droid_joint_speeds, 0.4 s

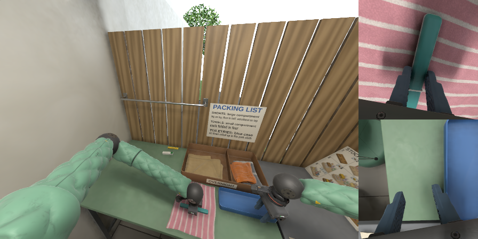R joints 86 67 -110 132 -103 65 -34, 524 -267 188, -3 18 -98, 98 17 0, 42. L joints 74 32 -115 118 -131 70 10, 556 37 25, 17 0 -98, 98 0 17, 22. Torso joints 832. Base. Camera 152 19 821, 86 22 -46, 25 -97 0

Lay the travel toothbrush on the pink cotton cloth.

[0.00, 0.00, 0.00, 0.00, 0.00, 0.00, 0.00, 0.62, 0.00, 0.00, 0.00, -0.01, 0.00, 0.00, 0.00, 0.82, 0.000, 0.000, 0.000, 0.000]
